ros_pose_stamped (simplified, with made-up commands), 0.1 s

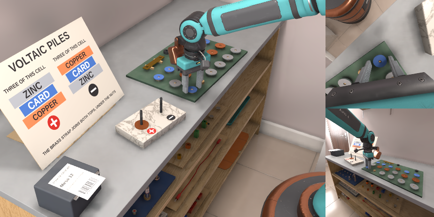R 600 194 31, 0 0 -100, 14 99 0, 49. Camera -182 1039 775, 60 -54 -59, -67 -75 1
pose: {position: {x: 0.6001, y: 0.1945, z: 0.0308}, orientation: {x: -0.071, y: -0.997, z: 0.001, w: 0.001}}
gripper: {position: 0.0487}

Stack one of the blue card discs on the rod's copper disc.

pose: {position: {x: 0.6000, y: 0.1951, z: 0.0305}, orientation: {x: -0.071, y: -0.997, z: 0.001, w: 0.001}}
gripper: {position: 0.0087}
